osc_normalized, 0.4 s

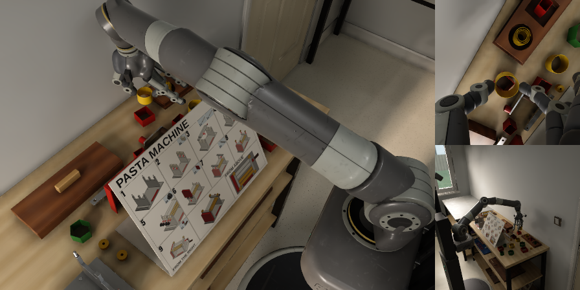R 759 -96 109, -1 -18 -98, -92 -39 8, 43, tips 0 -35 175, 30 116 164, 0 31 178, -30 117 164. Base. Camera 199 518 915, 27 -55 -79, -86 -50 5

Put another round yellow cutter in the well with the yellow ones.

[-0.005, -0.502, 0.017, 0.001, 0.005, 0.000, 0.63, 0.000, 0.000, 0.000, 0.000, 0.000, 0.000, 0.000, 0.000, 0.000, 0.000, 0.000, 0.000, 0.000, 0.000, 0.000]
